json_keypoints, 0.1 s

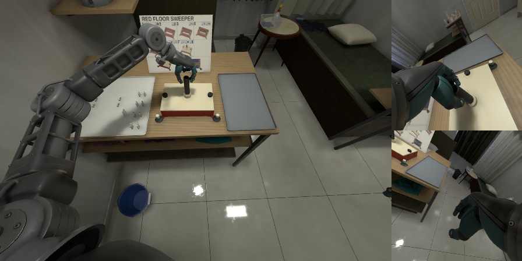R 451 -408 1077, 0 0 -100, 95 30 0, 36, tips 15 21 124, 24 72 126, 6 72 125, -10 41 66. L 643 323 1009, 0 1 -100, -74 67 1, 33, tips 15 -23 124, 23 -71 125, 6 -71 126, -10 -40 66. Base. Head 29 61. Camera 217 32 1444, 42 23 -88, 49 -87 0
{"right": {"points": [450.8, -408.9, 1196.6, 424.3, -416.8, 1076.5, 477.6, -400.0, 1076.7], "thumb": [15.1, 21.5, 124.1], "index": [24.0, 72.4, 125.7], "middle": [5.9, 72.3, 125.3], "ring": [-9.9, 40.6, 65.6]}, "left": {"points": [642.9, 321.2, 1129.1, 623.2, 340.6, 1009.4, 662.8, 305.0, 1008.9], "thumb": [15.2, -22.5, 124.4], "index": [23.4, -70.7, 125.3], "middle": [5.9, -70.8, 125.5], "ring": [-9.8, -40.1, 66.1]}, "base": [0.0, 0.0, 0.000], "head": [0.509, 1.071]}

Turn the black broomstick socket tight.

{"right": {"points": [450.8, -408.7, 1196.2, 424.1, -416.7, 1076.1, 477.8, -399.8, 1076.3], "thumb": [14.7, 20.7, 124.3], "index": [24.0, 72.3, 125.7], "middle": [6.0, 72.8, 125.4], "ring": [-9.9, 40.5, 65.1]}, "left": {"points": [642.6, 320.6, 1129.6, 617.1, 329.6, 1009.7, 668.1, 313.0, 1009.6], "thumb": [15.1, -22.4, 124.3], "index": [23.4, -70.6, 125.4], "middle": [5.9, -70.7, 125.5], "ring": [-9.8, -40.4, 66.0]}}
